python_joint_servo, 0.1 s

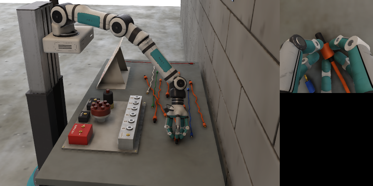R joints 21 87 48 -50 43 -75, 689 -376 13, 1 -56 -83, -2 83 -56, 29, tips 0 -22 146, 21 -7 147, 14 18 147, -13 18 147, -21 -7 147. Torso joints 867. Base. Camera 629 -1648 832, -8 90 -42, 100 10 0
arm.servo_j([0.361, 1.521, 0.839, -0.872, 0.744, -1.308])
arm.gripper.move(0.029)
arm.move_thumb(0.000, -0.022, 0.146)
arm.move_index(0.021, -0.007, 0.147)
arm.move_middle(0.014, 0.018, 0.147)
arm.move_ring(-0.013, 0.018, 0.147)
arm.move_little(-0.021, -0.007, 0.147)
torso.move(0.867)
base.move(0.000, 0.000, 0.000)

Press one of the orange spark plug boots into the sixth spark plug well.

arm.servo_j([0.358, 1.521, 0.842, -0.873, 0.744, -1.303])
arm.gripper.move(0.022)
arm.move_thumb(0.000, -0.017, 0.146)
arm.move_index(0.016, -0.005, 0.147)
arm.move_middle(0.012, 0.017, 0.147)
arm.move_ring(-0.012, 0.017, 0.147)
arm.move_little(-0.016, -0.005, 0.147)
